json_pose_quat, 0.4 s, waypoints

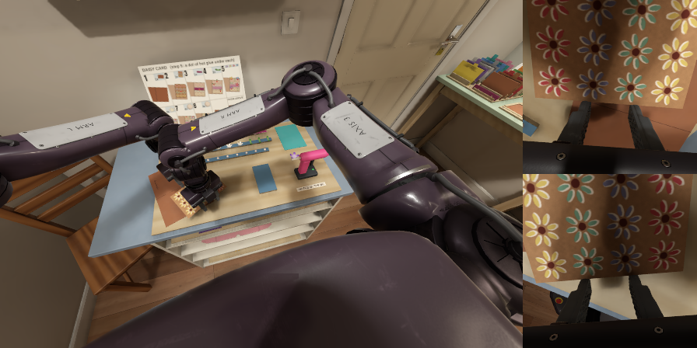R 435 34 44, -1 -1 -100, 41 -91 1, 44. L 560 91 45, 0 0 -100, -41 91 0, 44. Base. Head -23 55. Camera 124 -27 599, 53 -22 -82, -38 -92 0
{"right": {"position": [0.435, 0.034, 0.044], "rotation": [0.004, 0.978, 0.209, -0.004], "gripper": 0.044}, "left": {"position": [0.560, 0.091, 0.045], "rotation": [0.002, -0.210, 0.978, 0.000], "gripper": 0.044}, "base": [0.000, 0.000, 0.000], "head": [-0.395, 0.959]}

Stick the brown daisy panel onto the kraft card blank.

{"right": {"position": [0.439, 0.105, 0.047], "rotation": [0.001, 0.995, 0.105, 0.003]}, "left": {"position": [0.565, 0.132, 0.046], "rotation": [-0.002, -0.106, 0.994, -0.001]}}
